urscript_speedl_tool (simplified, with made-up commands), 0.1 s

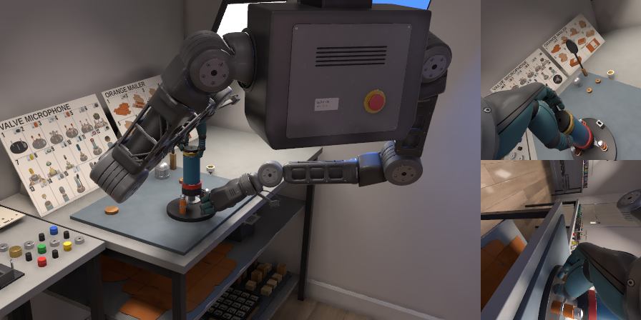R -75 701 1371, -58 62 53, -68 -2 -73, 4, tips 14 33 124, 15 61 125, 6 44 74, -10 40 66. L -125 528 1419, -1 100 1, 72 1 -70, 53, tips 15 -12 124, 24 -81 125, 6 -80 125, -10 -40 66. Base. Camera 738, 1 37 93, 100 -3 0

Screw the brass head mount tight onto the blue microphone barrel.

right: speedl(in_tool([0.000, 0.000, 0.000, 0.00, 0.00, 0.00]), a=5)
right: rq_move(242)
right: set_thumb([0.000, 0.000, 0.000])
right: set_index([0.000, 0.000, 0.000])
right: set_middle([0.000, 0.000, 0.000])
right: set_ring([0.000, 0.000, 0.000])
left: speedl(in_tool([-0.003, 0.003, -0.002, -0.02, 0.01, -0.05]), a=5)
left: rq_move(114)
left: set_thumb([0.000, 0.000, 0.000])
left: set_index([0.000, 0.000, 0.000])
left: set_middle([0.000, 0.000, 0.000])
left: set_ring([0.000, 0.000, 0.000])
set_base([0.000, 0.000, 0.00])
